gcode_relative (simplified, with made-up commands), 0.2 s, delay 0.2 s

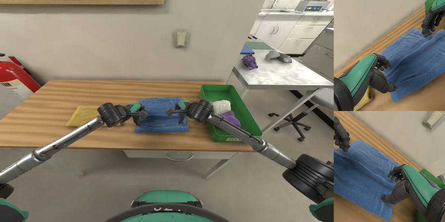R 492 -62 861, 11 14 -98, 99 11 13, 58, tips 15 10 124, 21 84 126, 4 82 125, -13 82 121, -27 84 109. L 475 131 861, 11 -13 -99, -99 9 -12, 58, tips 15 -11 124, 21 -84 125, 4 -85 125, -12 -83 122, -27 -83 111. Base. Head 0 43. Camera 126 0 1317, 66 0 -75, 0 -100 0

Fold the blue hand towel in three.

T1 G91 G1 X-3.2 Y0.5 Z-1.5 A0.0 B-0.3 C0.0 S45.1
T1 M100 (thumb) 0.0 2.1 0.0
T1 M100 (index) 0.0 -1.6 0.0
T1 M100 (middle) 0.0 -2.1 0.0
T1 M100 (little) 0.0 -1.6 0.0
T2 G91 G1 X-3.2 Y-0.4 Z-0.6 A0.0 B0.0 C0.0 S46.2
T2 M100 (thumb) 0.2 -2.0 -0.1
T2 M100 (index) 0.0 1.5 0.0
T2 M100 (middle) 0.0 1.8 0.0
T2 M100 (ring) 0.0 1.4 0.0
T2 M100 (little) 0.0 6.4 0.5
